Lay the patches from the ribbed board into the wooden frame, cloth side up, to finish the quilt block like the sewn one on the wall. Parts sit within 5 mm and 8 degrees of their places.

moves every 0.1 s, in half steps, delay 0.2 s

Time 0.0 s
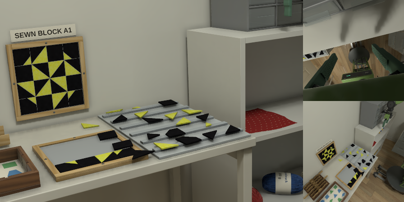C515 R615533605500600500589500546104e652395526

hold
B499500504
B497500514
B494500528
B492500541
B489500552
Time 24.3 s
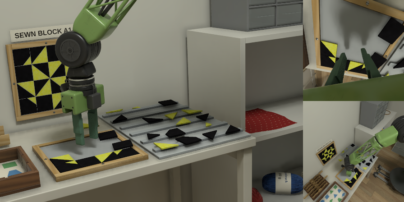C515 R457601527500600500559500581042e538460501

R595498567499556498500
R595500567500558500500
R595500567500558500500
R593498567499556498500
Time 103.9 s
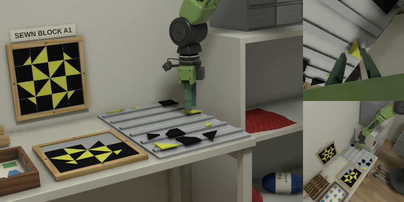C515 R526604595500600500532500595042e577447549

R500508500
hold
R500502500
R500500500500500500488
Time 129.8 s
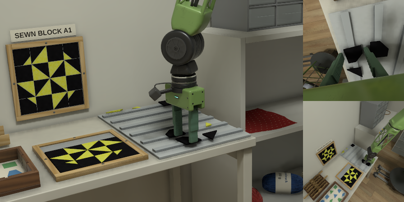C515 R518604532500600500447500585057e564437512

hold
R500500500500500500488
hold
hold
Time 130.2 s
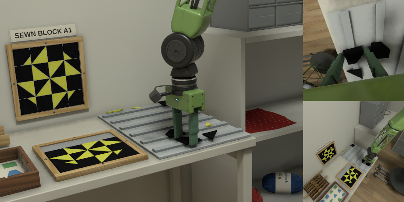C515 R518606532500600500447500585057e563438512

hold
hold
R500500500500500500495
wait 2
R500492500
R500482500
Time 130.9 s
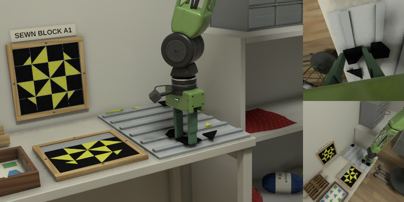C515 R518606532500600500447500585049e563438512

R497478499
R491482500500504500500
R478488501500510500500
R466494503500518500500
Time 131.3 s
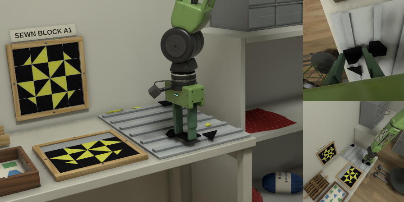C515 R518603532500600500447500585049e565436512

R453498502500526500500
R439500502500532500500
R433500502500534500500
R429502504500536500500
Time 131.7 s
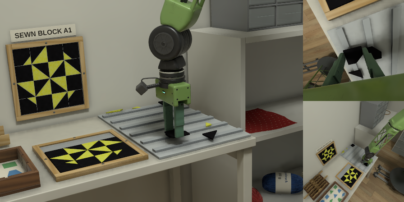C515 R511601533500600500459500591049e563437510

R429500504500538500500
R428500502501538502500
R427500503501538502500
R427500503498538501500
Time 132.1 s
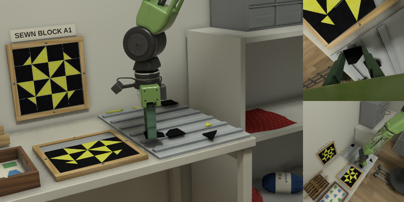C515 R495601534501600500486500599049e556443509

R429502504498536501500
R429500504501536502500
R428498502501538502500
R428502502500538500500
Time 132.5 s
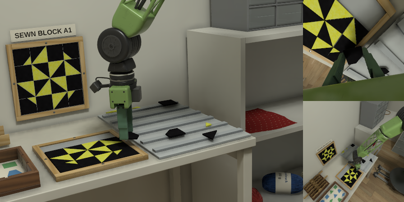C515 R477601534500600500518500598049e549449509

R429500504500538500500
R427500505501538502500
R427500503501536502500
R428502502501536502500
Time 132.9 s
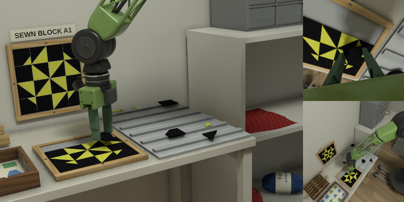C515 R461601535500600500546500589049e542458508

R428502502500538500500
R429500504500538500500
R429500504501536502500
R433500502499536503500
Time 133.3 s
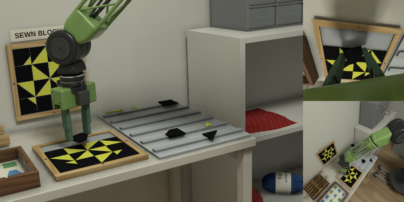C515 R445601536501600500570499572049e535467507

R442502503498532501500
R451504503500524500500
R466504503501516502500
R480508500501510502500
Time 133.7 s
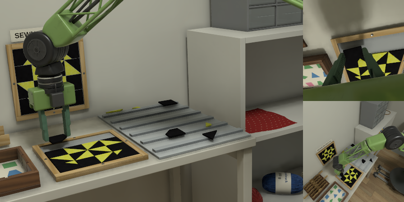C515 R433601536500600500585500553049e528479507

R491508500
R497508499
hold
R500504500
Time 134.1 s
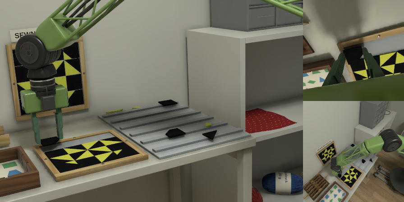C515 R427603537500600500589500546049e525484507

hold
hold
hold
R502504499
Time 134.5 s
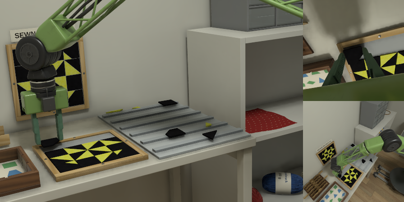C515 R428604537500600500589500546049e525484507

R502508499
R500510500
R500512500
R500510500
R500508500
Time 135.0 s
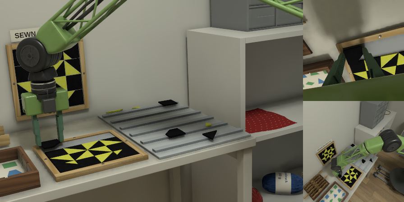C515 R428605537500600500589500546049e524485507

hold
R498502501
R497500499
R497502497
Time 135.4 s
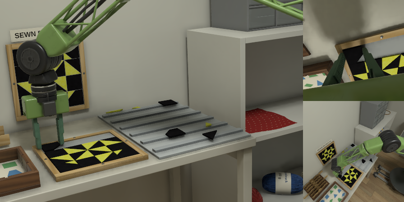C515 R428607537500600500589500546049e524486507

hold
hold
R498500501500500500510
R498500501500500500503
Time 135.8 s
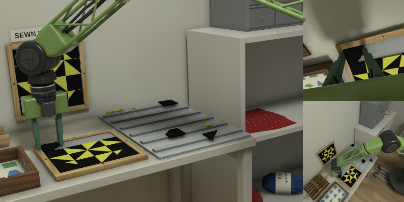C515 R427607536500600500589500546049e524486507

R497494499
R500482500
R503474501500502500472
R507474501
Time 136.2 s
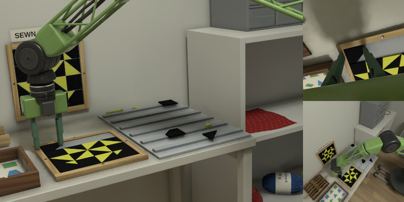C515 R427606536500600500589500546052e524486507

R522482505500504500500
R544490510500506500500
R569498516500510500500
R591504522500514500500
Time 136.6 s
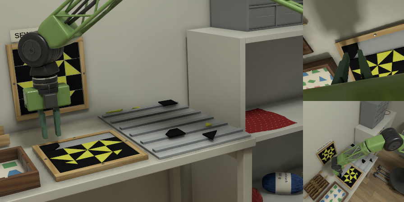C515 R429601537500600501590500544024e526481507

R607502526500516500500
R614500527500516500500
R618500527499518498500
R619500529499518498500
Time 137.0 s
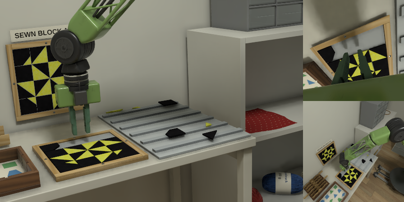C515 R451602542499600501594500534024e535468511

R619500529499518498500
R618498527499518498500
R618498527499518498500
R618500527499516498500
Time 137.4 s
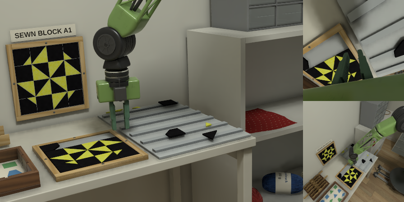C515 R475602547499600500597500522024e548454516

R619500529500516500500
R617500530500518500500
R616500528499518498500
R616500526499518498500
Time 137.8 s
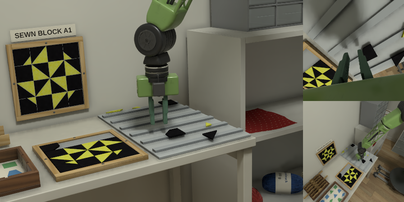C515 R504602554499600500600501508024e561444522

R606500524499516498500
R590500523499512498500
R567502517501510497500
R542500509502506499500
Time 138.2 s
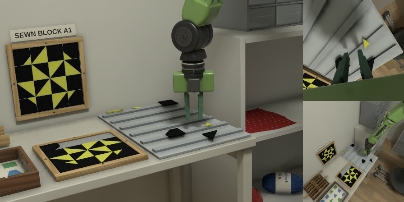C515 R528602560499600500600501495024e573437529

R521498503500504500500
R508500503
hold
hold
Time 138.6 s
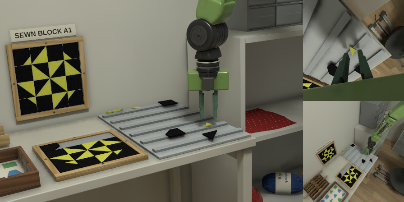C515 R537602562499600500600501490024e578434532

hold
hold
R500506500
R500514500
R500518500
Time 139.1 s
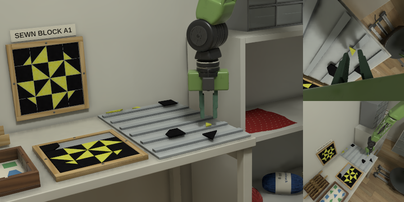C515 R537602562500600500600500490024e578435532

R500518500
R500516500
R500514500
R500508500
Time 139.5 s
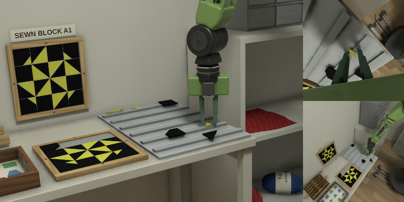C515 R537606562500600500600500490024e576437534

R500504500
R500502500
R500502500500500500488
hold
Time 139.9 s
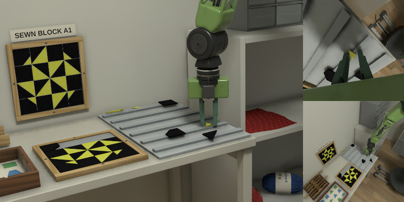C515 R537607562500600500600500490024e575438534

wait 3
R500500500500500500495
hold
hold
R500490500
R500482500
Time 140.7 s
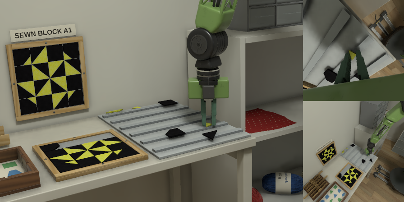C515 R537608562500600500600500490016e575438534

R495480498
R488482497
R472488493
R457494487500502500500
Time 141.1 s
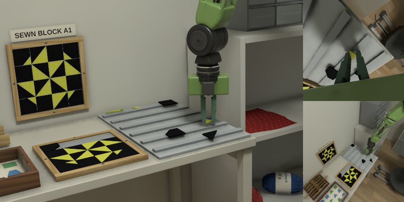C515 R536605562500600500600500490016e576436533

R434498480500504500500
R418498476500506500500
R407500475500506500500
R402502473500506500500
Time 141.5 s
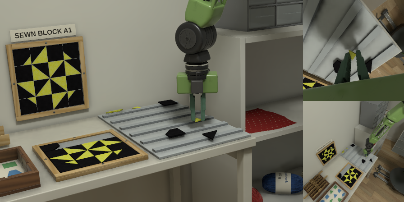C515 R527603559500600500599500489016e572437529

R401500471501506502500
R403500470501506502500
R401500471501506502500
R401500471498506501500
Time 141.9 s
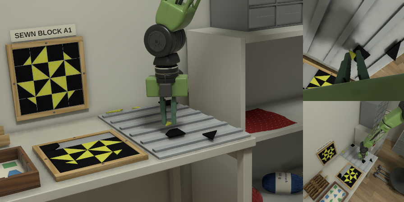C515 R508603554501600500599499484016e562443522

R403502472498506501500
R402500473501504502500
R401500471501504502500
R403500470500506500500
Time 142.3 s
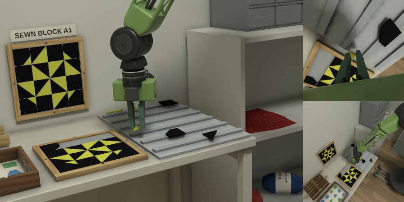C515 R484603547500600500598500479016e551451517

R403502472500506500500
R402500473501506502500
R403500472499506503500
R408500472499506503500
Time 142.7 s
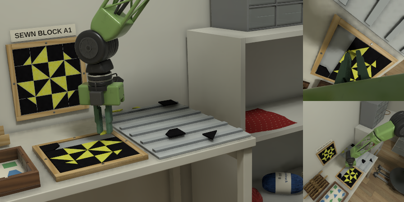C515 R465602541501600500597499476016e541461511

R418502476501504502500
R434504482500504500500
R457506489
R474508492
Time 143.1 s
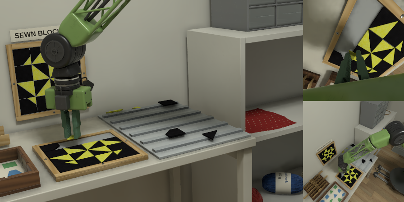C515 R444603535500600500596500471016e532472506

R489506494
R496508500
hold
R501502502
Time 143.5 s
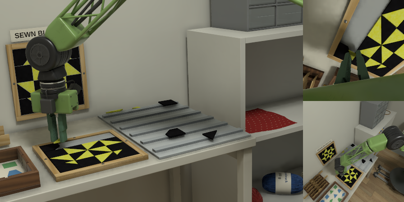C515 R435604532500600500595500470016e528477505

hold
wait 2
R499504498
R499508498
R500512500
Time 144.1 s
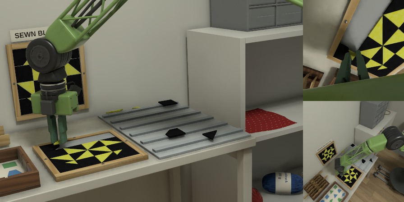C515 R435605533500600500595500470016e528478505

R500512500
R500510500
R500506500
R500504500
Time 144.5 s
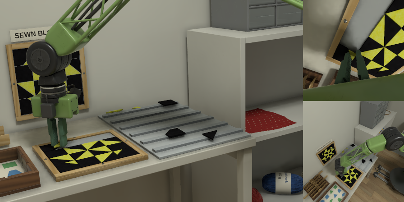C515 R435607532500600500595500470016e527479506

hold
hold
R498500501
hold
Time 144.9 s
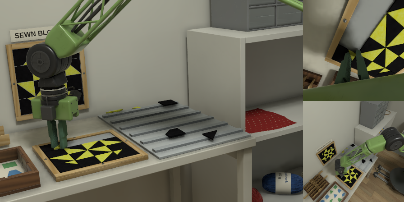C515 R435608532500600500595500470016e527480506

hold
hold
R500500500500502500510
R500500500500502500503
R500498500
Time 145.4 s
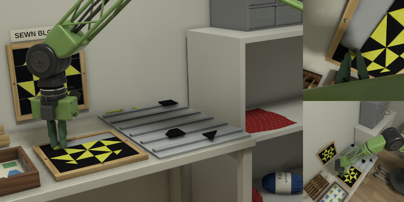C515 R435608533500600500595500470016e526480506

R500488500
R500478500500500500491
R503474505500498500481
R506478513503496501500
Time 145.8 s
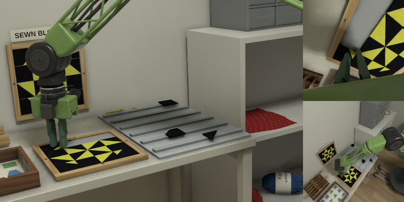C515 R435606533500600500595500469017e527479506

R512486532503490503500
R520496553505484502500
R531502581507478501500
R536502598510474502500
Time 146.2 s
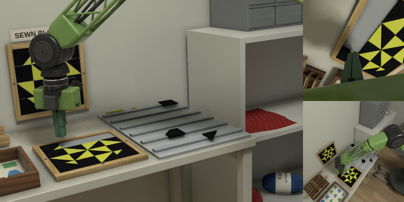C515 R437602537499600502597502475000e529476507

R540500610511470504500
R541500613511468504500
R543498617512470503500
R545498616513470500500
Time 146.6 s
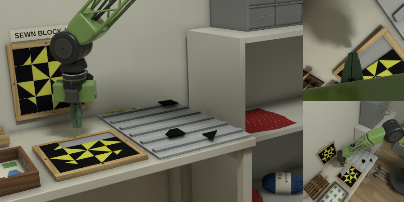C515 R445603559496600508600505496000e534474517

R544502614513468500500
R542502615513468500500
R541500613513470500500
R541500609513472499500
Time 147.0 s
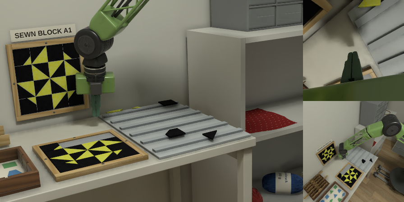C515 R453603582492599515598505517000e541472530

R537498595513474499500
R529500577511478499500
R520500553508486498500
R511500533504492500500
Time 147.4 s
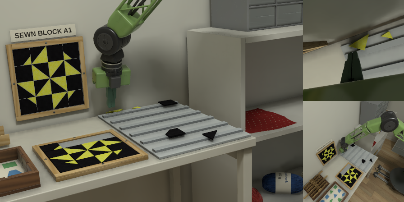C515 R462603606488597522592502539000e548472542

R504498514
hold
R500500500
R500500500
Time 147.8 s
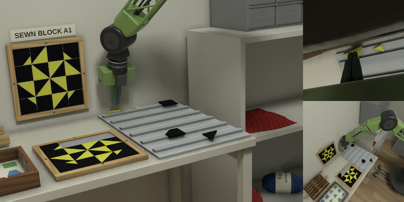C515 R465603614487596524589501546000e550473546

hold
hold
R498508501
R497516503
R497520503
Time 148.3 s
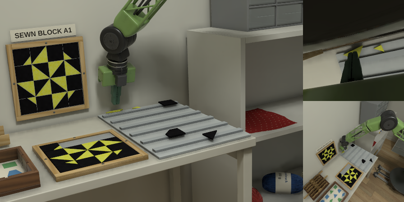C515 R465603614487596524589501546000e550473546

R497518503
R497514503
R499512503
R500508500
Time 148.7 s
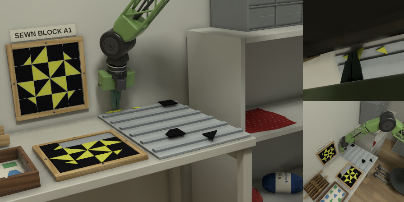C515 R464607615487596524589500546000e549476547

hold
R501504497
R502502495
R506500489
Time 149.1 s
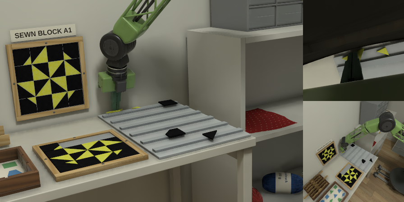C515 R464608615487596524589501546000e548477548

R508500483
R510500480
R512500479
R511502477499500498500
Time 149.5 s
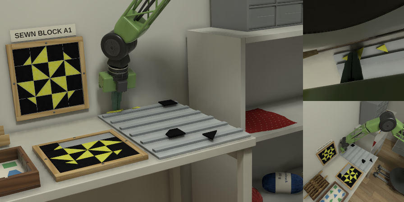C515 R465607613487596525589501546000e549475547

R510502482
R509502485
R506502489
R503502492
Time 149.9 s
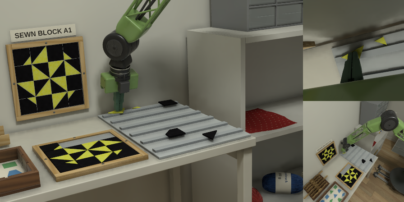C515 R468607608487596525589500546000e550472544

hold
R500498500
R500494500
R501488497
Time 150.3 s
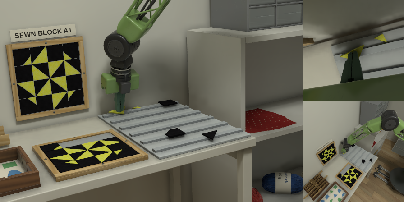C515 R468607607487596525589500546000e550471543

R502482495
R504478494
R502478495
R501484497
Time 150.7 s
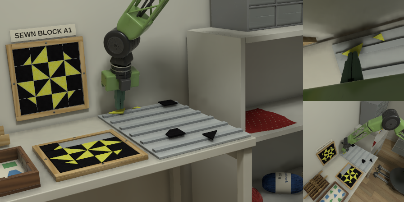C515 R469604606487596525589500546000e550469543

R501490497
hold
hold
hold
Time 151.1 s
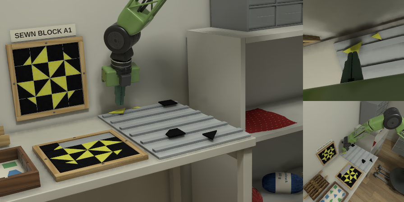C515 R469601606487596525589500546000e552466542

hold
R500500500498504501540
R500500500496510502540
R500498500493522503539
R499498498489534505500
